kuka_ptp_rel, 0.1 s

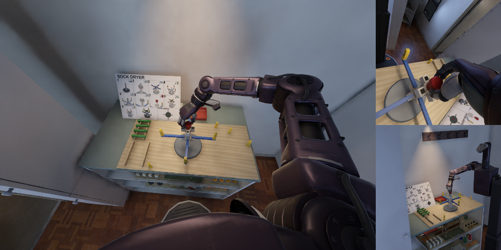R joints 89 40 -107 88 127 -57 -74, 473 -87 234, 0 0 -100, -27 96 0, 26, tips 13 20 104, 20 59 105, 5 58 105, -8 34 53, -17 33 48. Torso joints 895. Base. Camera 124 -17 707, 59 -12 -80, -20 -98 0

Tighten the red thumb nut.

PTP_REL {A1 1.12, A2 1.19, A3 -1.49, A4 2.66, A5 -2.40, A6 4.34, A7 6.91}
GRIP(11.1)
SET_torso({t1 -0.9})
